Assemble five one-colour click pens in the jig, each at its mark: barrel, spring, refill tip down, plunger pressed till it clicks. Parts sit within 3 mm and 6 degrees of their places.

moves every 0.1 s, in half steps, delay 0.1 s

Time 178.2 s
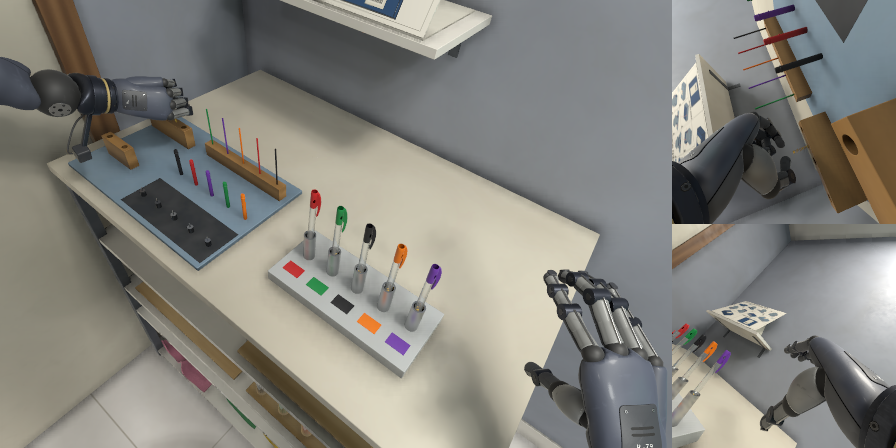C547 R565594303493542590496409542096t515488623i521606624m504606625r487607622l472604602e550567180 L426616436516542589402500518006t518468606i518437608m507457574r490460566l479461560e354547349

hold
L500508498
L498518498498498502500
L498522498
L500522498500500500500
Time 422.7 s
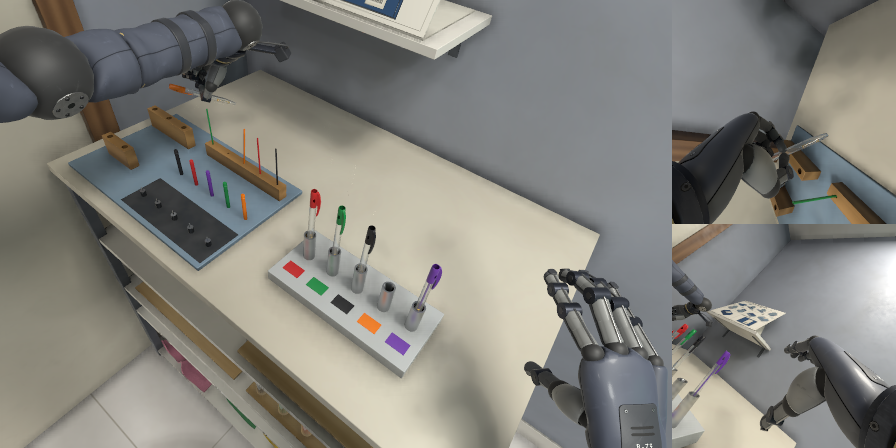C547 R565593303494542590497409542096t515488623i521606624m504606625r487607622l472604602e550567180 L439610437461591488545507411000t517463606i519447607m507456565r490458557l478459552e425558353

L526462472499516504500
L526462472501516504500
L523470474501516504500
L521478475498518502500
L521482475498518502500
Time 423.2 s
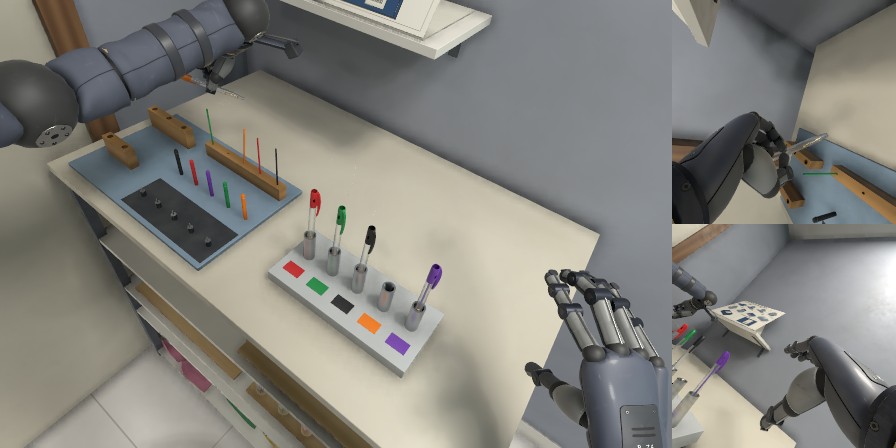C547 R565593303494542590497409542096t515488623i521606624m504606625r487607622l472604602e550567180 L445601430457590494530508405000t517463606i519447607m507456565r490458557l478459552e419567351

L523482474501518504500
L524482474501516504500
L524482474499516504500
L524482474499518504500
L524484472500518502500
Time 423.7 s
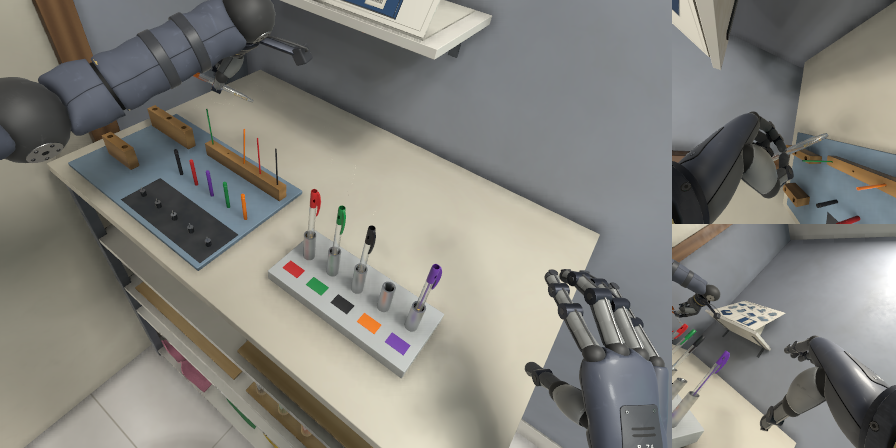C547 R565593303494542590497409542096t515488623i521606624m504606625r487607622l472604602e550567180 L452596423453588501514508401000t517463606i519447607m507456565r490458557l478459552e416571349

L522484472500518502500
L522484472499518504500
L523482474499518504500
L524482474500518502500
L524482474500518502500
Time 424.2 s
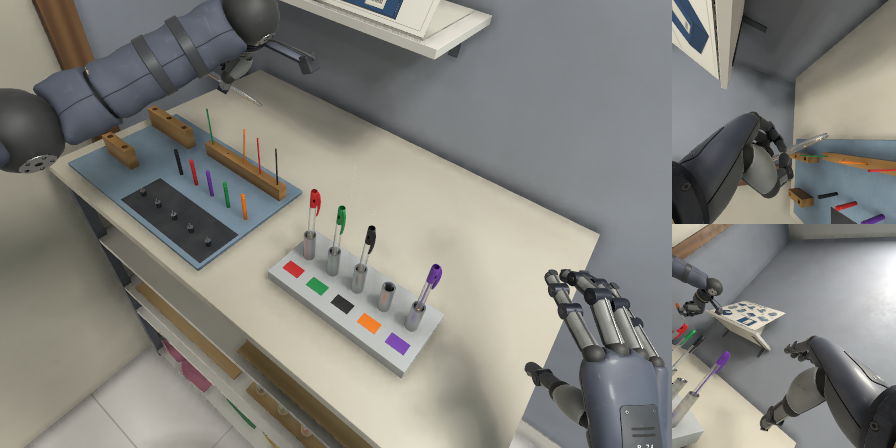C547 R565593303494542590497409542096t515488623i521606624m504606625r487607622l472604602e550567180 L458592416452587509496509400000t517463606i519447607m507456565r490458557l478459552e414573347

L522484472501516504500
L519486477499514504500
L515488482498512502500
L510492488
L503498495500502500500
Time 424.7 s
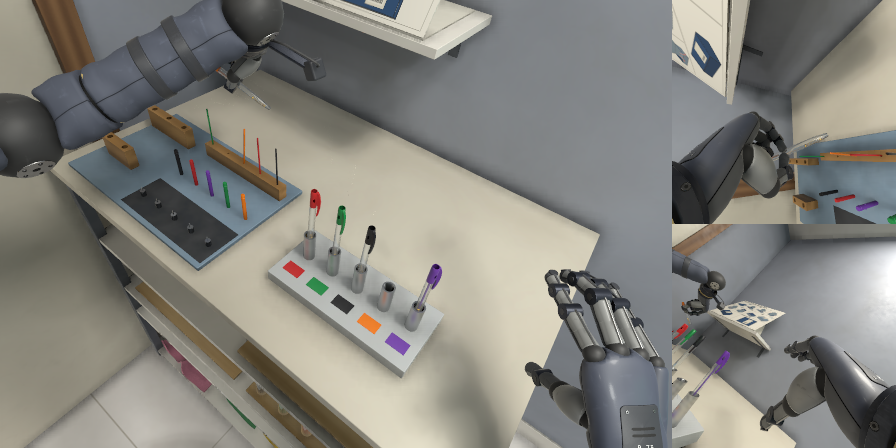C547 R565593303494542590497409542096t515488623i521606624m504606625r487607622l472604602e550567180 L463588410451586516483508402000t517463606i519447607m507456565r490458557l478459552e414575346

hold
hold
L505496493500506500500
L514490484500512502500
L526482472501518504500
L535474461501524506500
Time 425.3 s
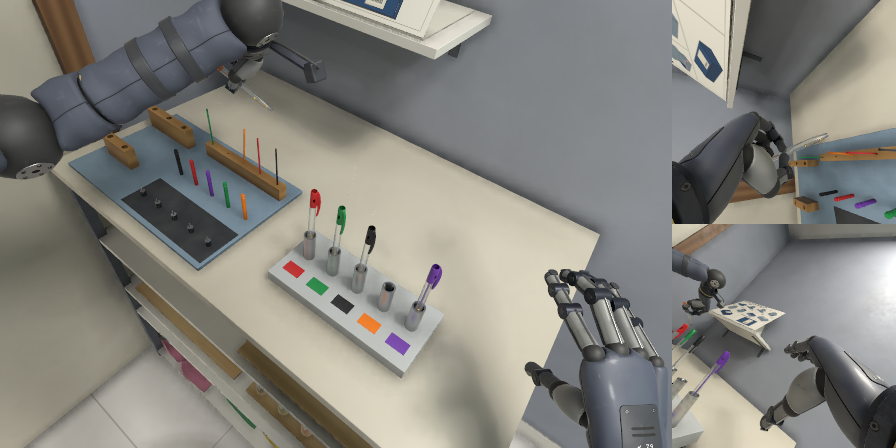C547 R565593303494542590497409542096t515488623i521606624m504606625r487607622l472604602e550567180 L465587409452586518478508403000t517463606i519447607m507456565r490458557l478459552e413575346

L541468451499532506500
L547466447499536506500
L548464444499536506500
L546464445499536506500
L547466447499536506500
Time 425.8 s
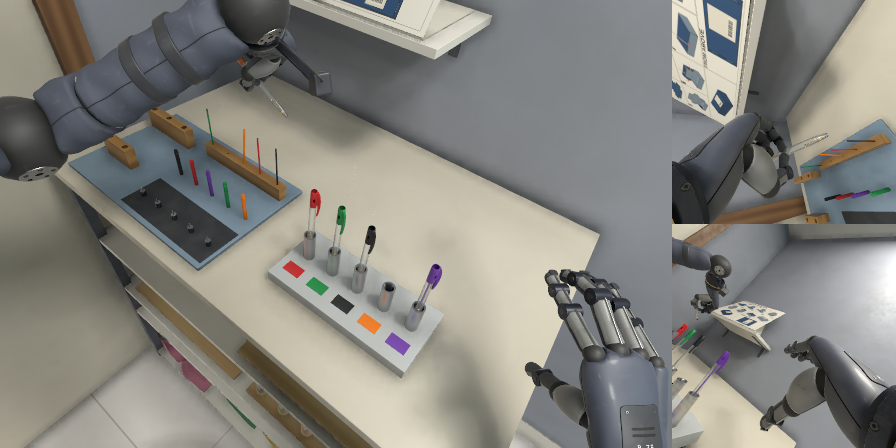C547 R565593303494542590497409542096t515488623i521606624m504606625r487607622l472604602e550567180 L476578397454583532451506413000t517463606i519447607m507456565r490458557l478459552e416575346

L547466447501536508500
L547464447501536508500e519486505
L543466447499536506500e519484507
L538466454499536506500
L532470459503536506500
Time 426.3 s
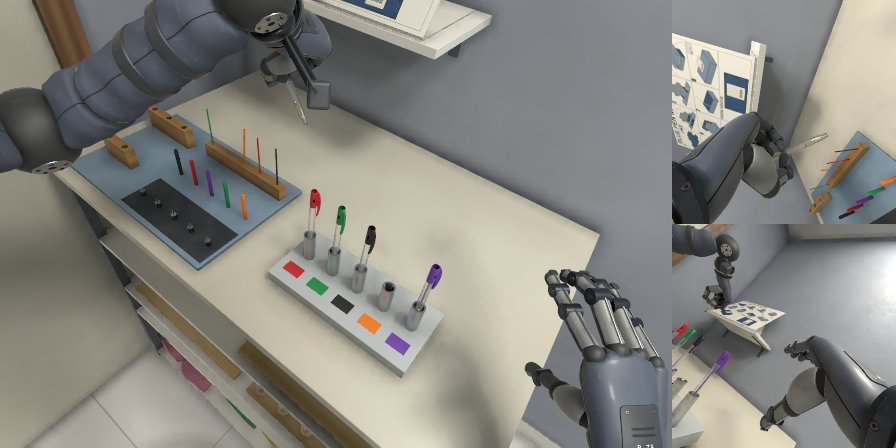C547 R565593303494542590497409542096t515488623i521606624m504606625r487607622l472604602e550567180 L488569383462580547425503434000t517463606i519447607m507456565r490458557l478459552e421572347

L525474466513530504500
L518480471523522503500
L515482476529520502500
L513482478531520502500
L511482480531520502500
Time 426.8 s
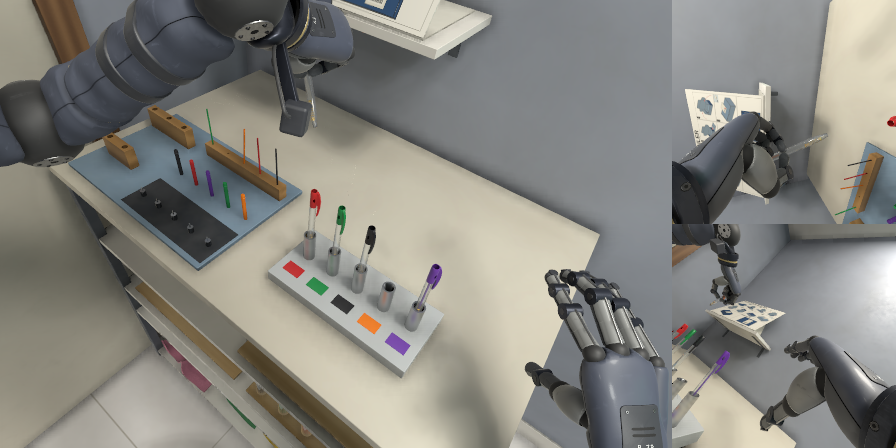C547 R565593303494542590497409542096t515488623i521606624m504606625r487607622l472604602e550567180 L496562374473570567410507457000t517463606i519447607m507456565r490458557l478459552e421571348

L509484480531520502500
L508484483531518502500
L508486483531518502500
L508484485531520502500
L508486485531520502500
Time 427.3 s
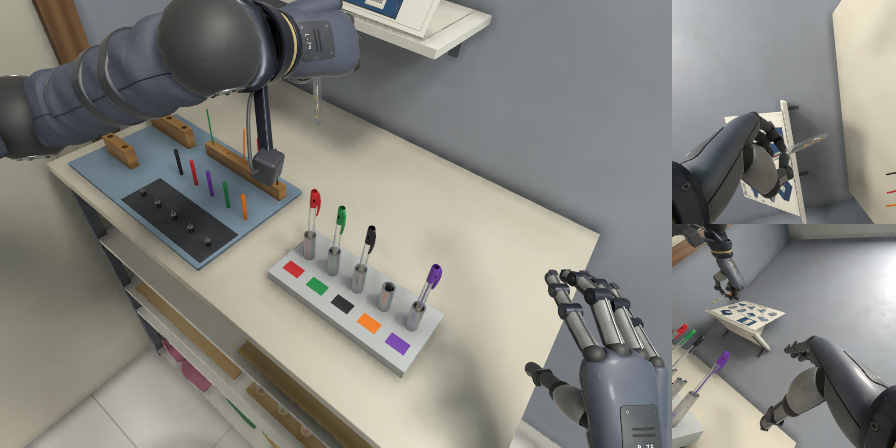C547 R565593303494542590497409542096t515488623i521606624m504606625r487607622l472604602e550567180 L499557370486547587404515477000t517463606i519447607m507456565r490458557l478459552e416570349

L508486485531520502500
L508484485531520502500
L506484487531520502500
L506484489531520502500
L504488489531520502500
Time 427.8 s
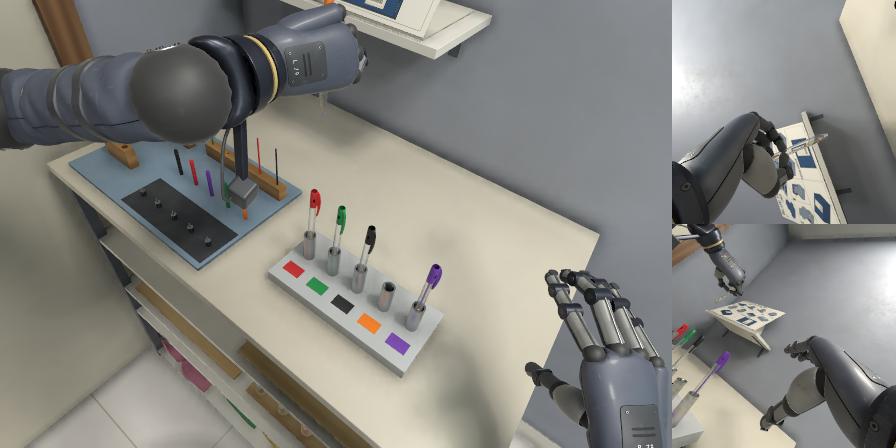C547 R565593303494542590497409542096t515488623i521606624m504606625r487607622l472604602e550567180 L502551366505517598401517502000t517463606i519447607m507456565r490458557l478459552e407569352

L503490492531518502500
L503490493531512502500e475488508
L503488495532506499500
L504488497532500497500
L504490497534498495500
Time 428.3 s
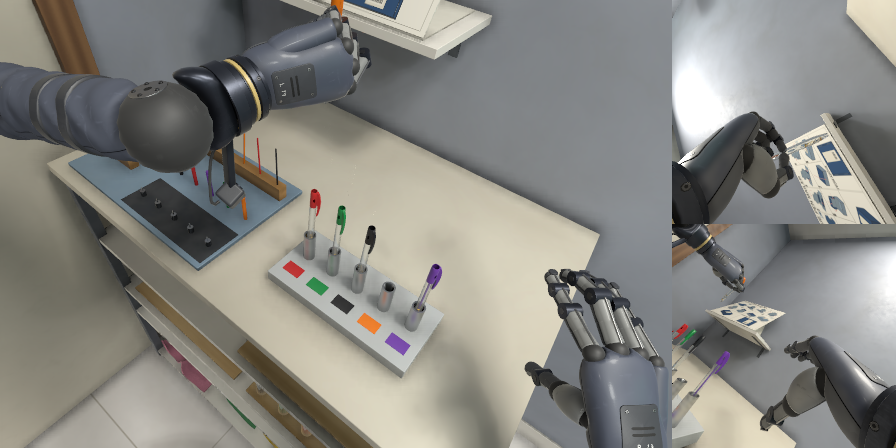C547 R565593303494542590497409542096t515488623i521606624m504606625r487607622l472604602e550567180 L503547364516491598402513517000t517463606i519447607m507456565r490458557l478459552e401567354

L502488500534498495500
L500490502534498495500
L498490502534498495500
L500492502532498495500
L500492502530498496500e499494504
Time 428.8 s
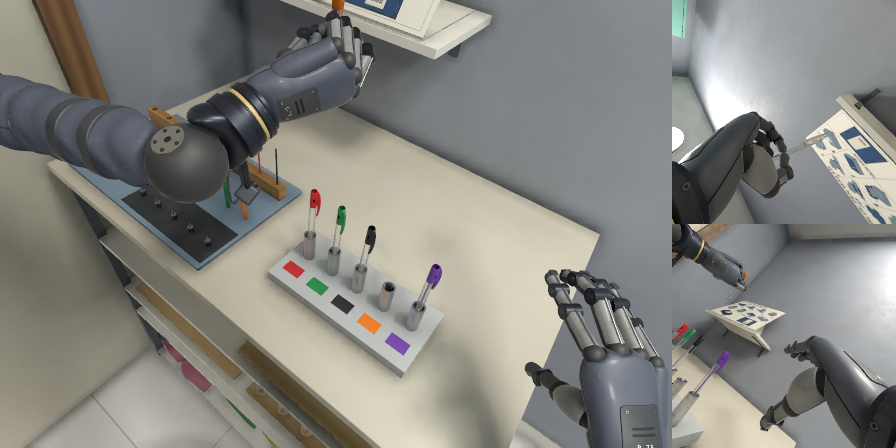C547 R565593303494542590497409542096t515488623i521606624m504606625r487607622l472604602e550567180 L503543364513461591403512519000t517463606i519447607m507456565r490458557l478459552e400568353

L500492502526498496500
L500494502520498497500
L500496502514500498500
hold
hold
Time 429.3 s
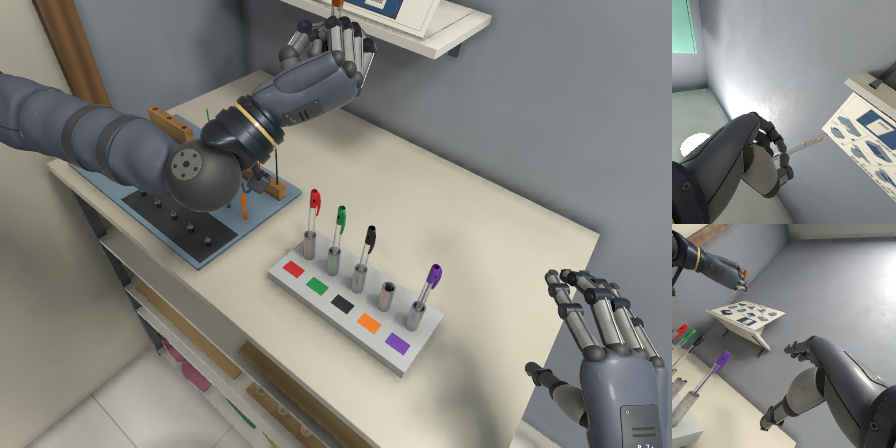C547 R565593303494542590497409542096t515488623i521606624m504606625r487607622l472604602e550567180 L504540364510442581403511520000t517463606i519447607m507456565r490458557l478459552e399567354

hold
L500500500504498499500
L500502500510498499500
L500504500518498499500
L500504502526498498500
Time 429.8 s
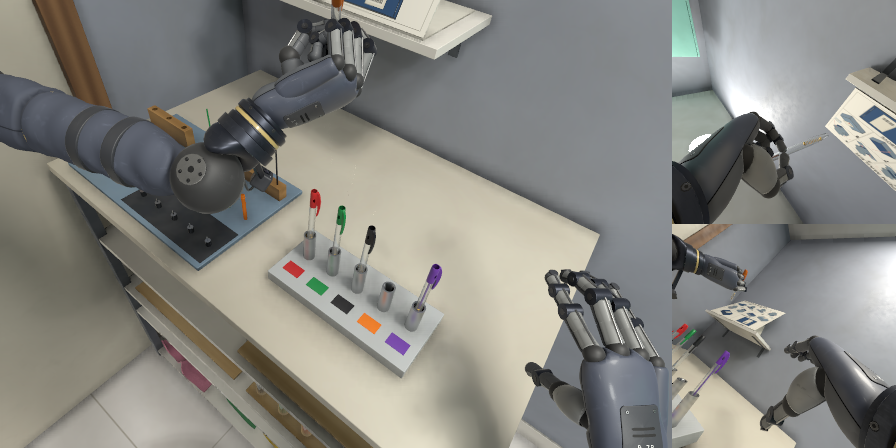C547 R565593303494542590497409542096t515488623i521606624m504606625r487607622l472604602e550567180 L504541364509438578403511520000t517463606i519447607m507456565r490458557l478459552e399567354

L501502504532496497500
L501502506534496497500
L503502504534498497500
L502502502530498498500
L500502502522498497500
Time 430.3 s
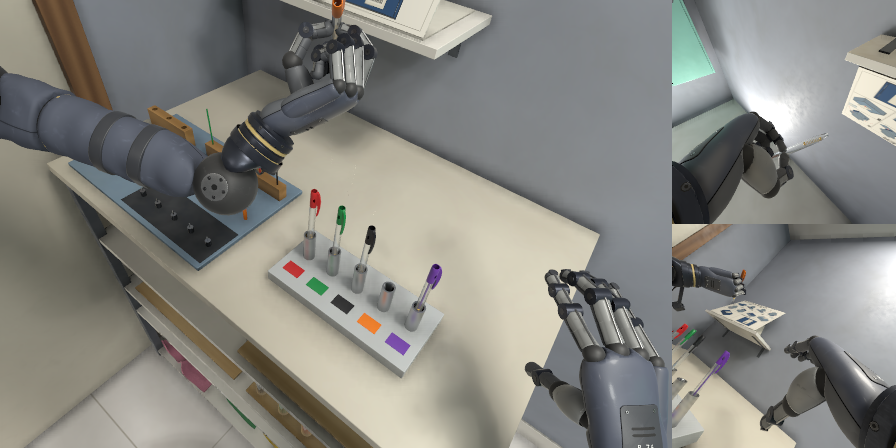C547 R565593303494542590497409542096t515488623i521606624m504606625r487607622l472604602e550567180 L504541364506418556402507520000t517463606i519447607m507456565r490458557l478459552e400566354

L498502502514498498500
hold
hold
hold
L500500500494500501500
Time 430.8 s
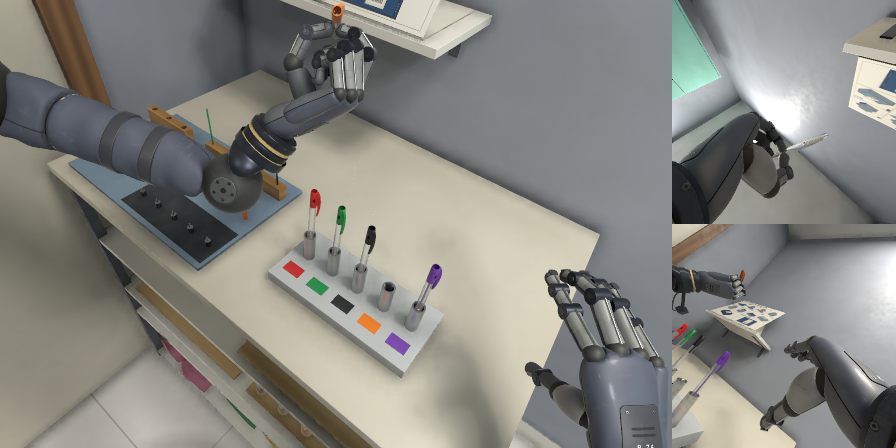C547 R565593303494542590497409542096t515488623i521606624m504606625r487607622l472604602e550567180 L504541364504413549402507520000t517463606i519447607m507456565r490458557l478459552e401566354

L500500500488500502500
L500500498480502503500e498500498
L499502496472502502500
L499502494466502503500
L499502494464502503500
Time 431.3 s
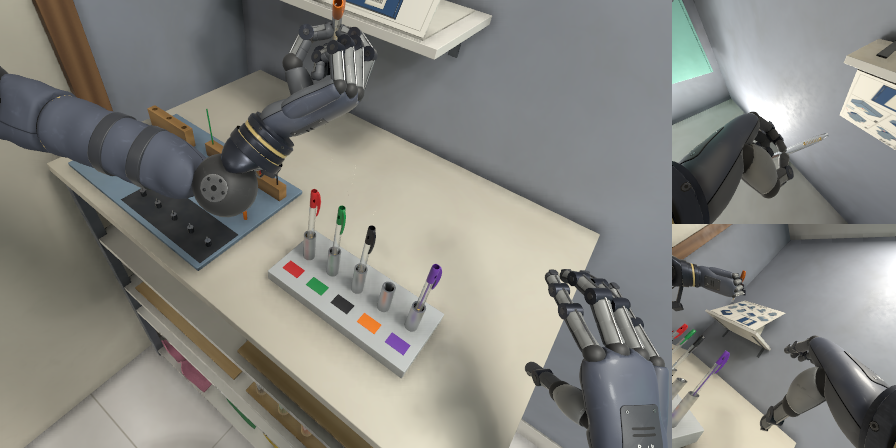C547 R565593303494542590497409542096t515488623i521606624m504606625r487607622l472604602e550567180 L504542364506423563402508519000t517463606i519447607m507456565r490458557l478459552e400566354

L497500496462504504500
L497500496462504506500
L498502498462502506500e502500500
L498502498460502504500
L500500498460502504500
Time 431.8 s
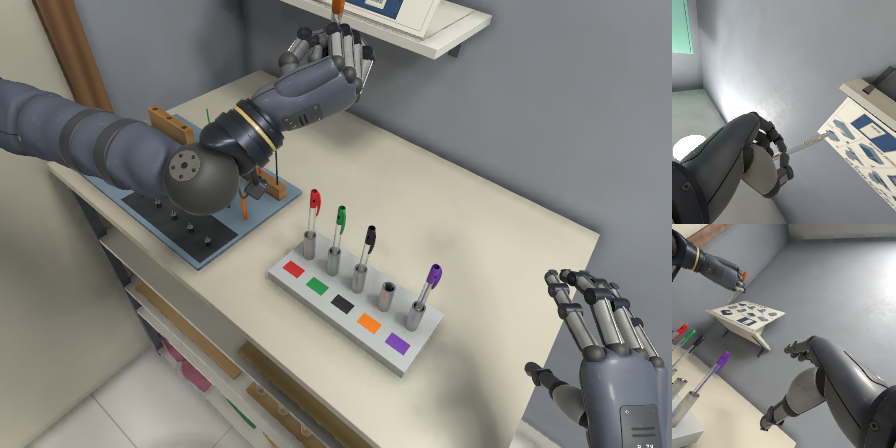C547 R565593303494542590497409542096t515488623i521606624m504606625r487607622l472604602e550567180 L504543364511453588402511518000t517463606i519447607m507456565r490458557l478459552e400569353

L500502498462504504500
L498502498462504504500
L496502501462502504500
L496502503462502506500e509488507
L498504502462502504500
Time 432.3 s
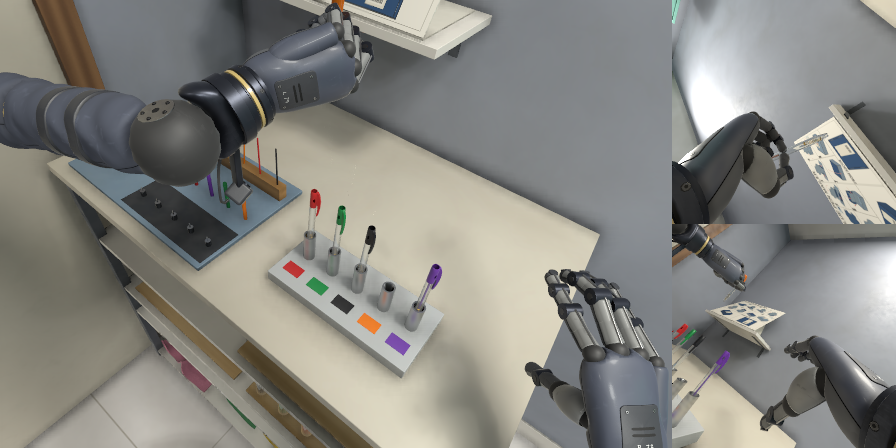C547 R565593303494542590497409542096t515488623i521606624m504606625r487607622l472604602e550567180 L503545364515483598402513517000t517463606i519447607m507456565r490458557l478459552e401569353

L499504504464494501500
L497508507465486499500
L495512509465482499500
L494516511467480499500
L494518513467478499500
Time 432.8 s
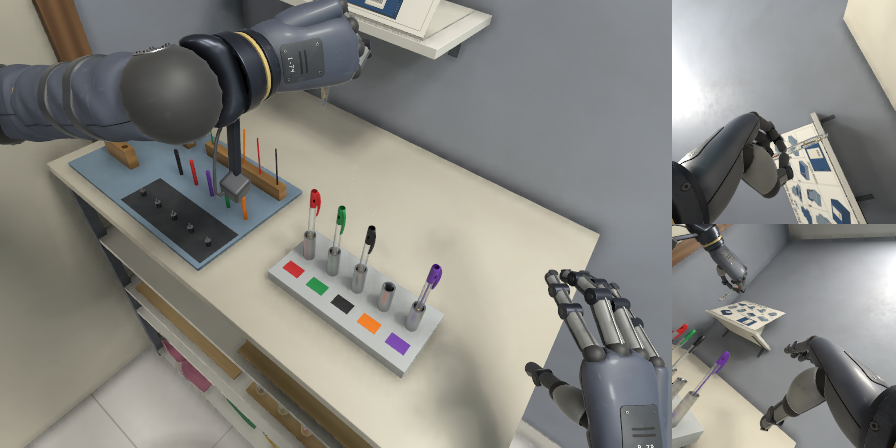C547 R565593303494542590497409542096t515488623i521606624m504606625r487607622l472604602e550567180 L502548366506516599401516503000t517463606i519447607m507456565r490458557l478459552e407568352

L492518515467478497500
L490518516469480496500e527502494
L490518516469480498500
L492518517469480498500
L492518517467480499500
